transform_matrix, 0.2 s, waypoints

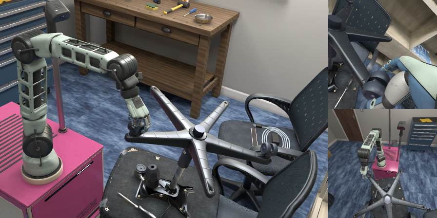R 784 -39 1115, -21 6 -98, 96 -17 -22, 59, tips 12 3 104, 20 75 105, 6 75 106, -8 34 55, -18 32 48. Camera 1364 -903 1864, -41 73 -55, 85 52 7
matrix: 0.184 0.960 -0.210 0.784 0.983 -0.175 0.063 -0.039 0.024 -0.218 -0.976 1.115; gripper: 0.059; thumb: 0.012 0.003 0.104; index: 0.020 0.075 0.105; middle: 0.006 0.075 0.106; ring: -0.008 0.034 0.055; little: -0.018 0.032 0.048

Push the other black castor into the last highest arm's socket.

matrix: 0.184 0.960 -0.210 0.785 0.983 -0.175 0.063 -0.039 0.024 -0.218 -0.976 1.118; gripper: 0.070; thumb: 0.012 -0.005 0.104; index: 0.020 0.084 0.105; middle: 0.006 0.084 0.106; little: -0.017 0.033 0.049
